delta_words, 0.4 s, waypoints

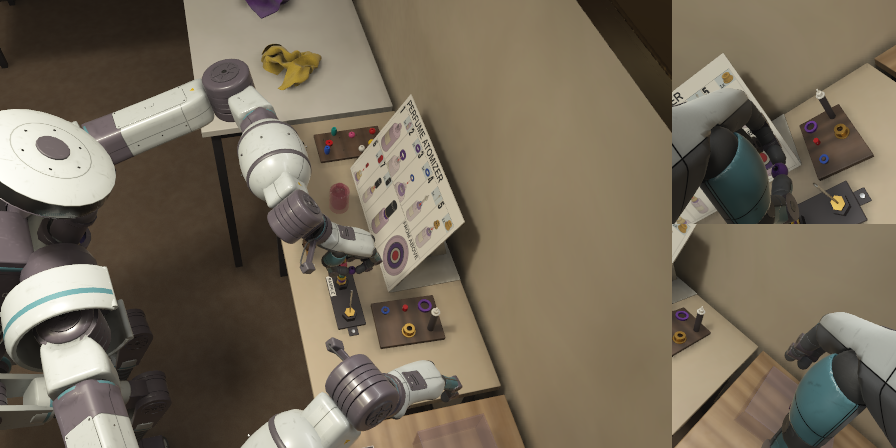R 159 1113 413, 0 100 0, 91 0 41, 119, tips 21 -14 152, 30 130 154, 6 130 155. L 70 1225 757, 2 100 2, -97 3 -25, 5, tips 24 -39 133, 27 -73 135, 9 -56 78. Camera 1409, 2 81 59, 100 -3 0

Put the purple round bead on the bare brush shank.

R away 1 tipaway 0t500500500 L right 3 down 54 near 16 tipaway 1 close 5t501493497i501507497m500501501
